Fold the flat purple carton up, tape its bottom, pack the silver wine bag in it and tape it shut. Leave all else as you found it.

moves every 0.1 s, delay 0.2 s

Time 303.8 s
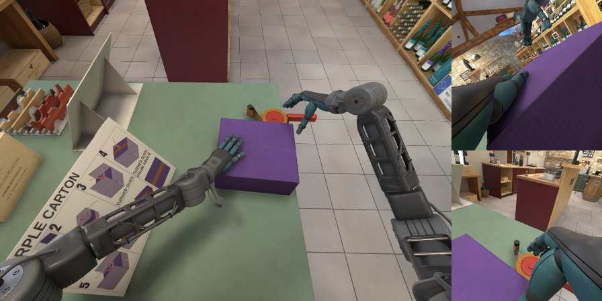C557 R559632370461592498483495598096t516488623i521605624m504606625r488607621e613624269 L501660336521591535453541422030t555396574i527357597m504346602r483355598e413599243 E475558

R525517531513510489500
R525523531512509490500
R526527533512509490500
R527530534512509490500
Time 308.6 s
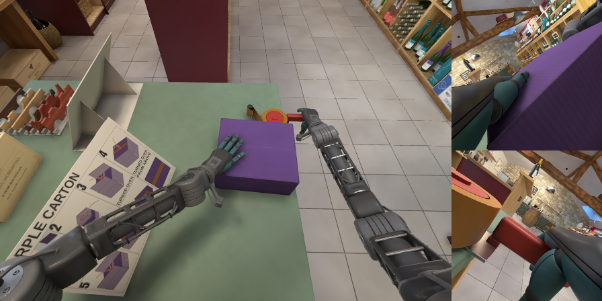C557 R586683403501590543501457590084t516483621i521601625m504563619r486563621e596633272 L501660336521591535453541422031t556397575i527356597m504346602r482355597e413599243 E475558

Rm500488491r502486492 Lt499499499m499507507
Rm500489490r502487491 Li500502501
Rt500504501m500489489r502489493 Li500502501
Rt499521503m500490489r500499501 Li500502501m499507507r500502502
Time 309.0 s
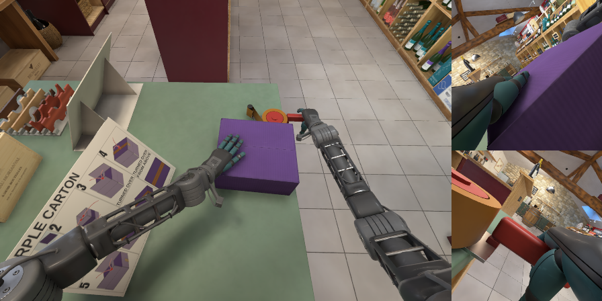C557 R586683403501590543501457590075t516483621i521600625m505547609r489545612e596633272 L501660336521591535453541422030t556396575i527357598m504347602r482356598e413599243 E475558

Rt498532504m500491488r499505505 Li500501500
Rt497538503m500493488r499507506 Li500500499
Rt501540497m500493488r501495494 Li500500498
Rt505541488m500495488r502488490 Li500500498m499507507
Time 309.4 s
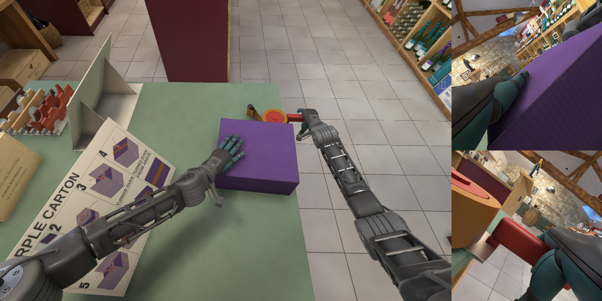C557 R586683403501590543501457590052t515501625i521600625m505535596r489541611e596633272 L501660336521591535453541422029t555396574i527357598m504347602r482356598e413599243 E475558

Rt507539484m501497489r502488489 Li500499496
Rt507535478m501497488r501490488 Li500499496
Rt506530476m502497488r501491488 Li500498494
Rt505525477m501499491r501492488 Li500499498
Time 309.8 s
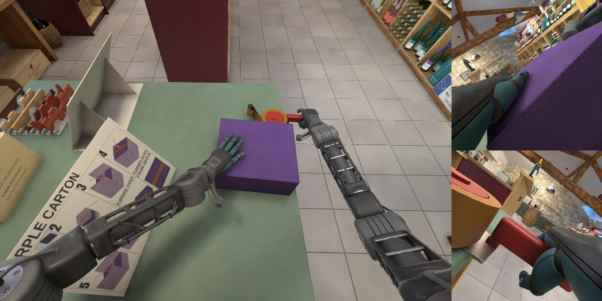C557 R586683403501590543501457590002t519548617i521600625m505530583r491533604e596633272 L501660336521591535453541422031t555396574i527355596m504346601r482355597e413599243 E475558

Rt504520478m500502495r501493487 Li500499501m499509509
Rt503517477r501494487 Lt500501501i500499501r500503504
R499499500500500501500t504516474m500504498r501495487 Li500502503
Rt505516473i500498501m499505499r501497489 Lt500501502i500503504m499509510r501504505
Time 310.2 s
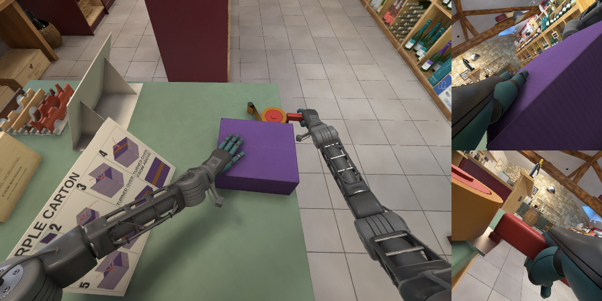C557 R586684402502590543501457590000t525575596i521600625m506530574r492522587e596633272 L501660336521591535453541422031t555395573i527354592m504346600r482354596e413599244 E475558

Rr501499494 Lm499510510
Ri500496501m499505499r500500498
R500498500i500496501 Lm499510510
R500497500 Lt501501501i500501502
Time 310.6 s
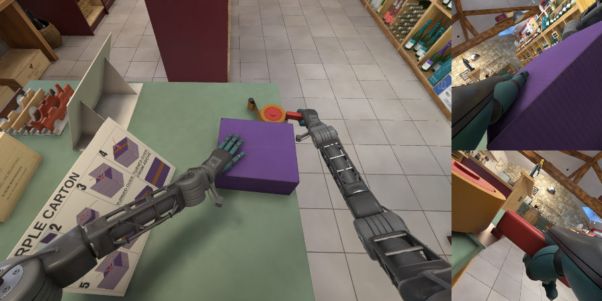C557 R586684403502590543500457590000t529577590i521601625m506532574r493519576e596633272 L501660336520591535453541422030t556396574i527355595m504346601r482354597e413599244 E475558

Lm499510510
Ri500501499 Lt501502501
Ri500502499m500503497 Li500501501
Ri500503498 Lt500501501m498510511r500504504
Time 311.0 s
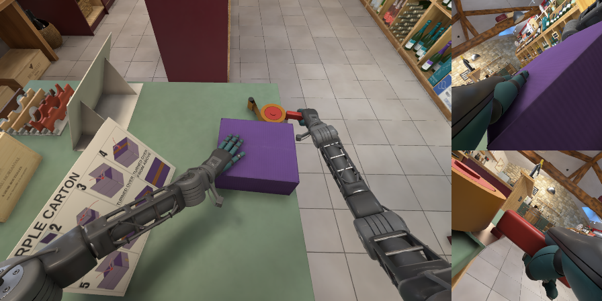C557 R586683403502590543500457590000t530577589i521599626m505534576r493520577e596633272 L501660336521591535453541422030t556396574i527355596m505346601r483355597e413599244 E475558

R499498499i501502499 Li500502502
R499494499i501500500m499503497 Li500502502
R499489499i500494503 Lt498499501i500501500
R500482499 Lt500499500i500502501m499508509
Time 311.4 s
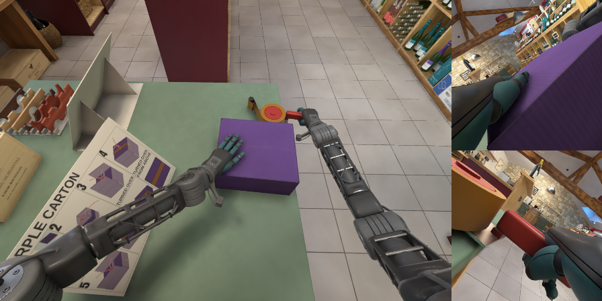C557 R585683403502590543500457590000t530577589i521602624m505535576r493520577e596633272 L501660336521591535453541422031t556397575i527356597m504347602r482355598e413599243 E475558

R500475498 Li500501500
R499469498500500503500i500500499 Li500501499
R499468498i500504498m500503497 Lt500500499i500501499
R499470499499499503500i500507497 Li500501500m499510509
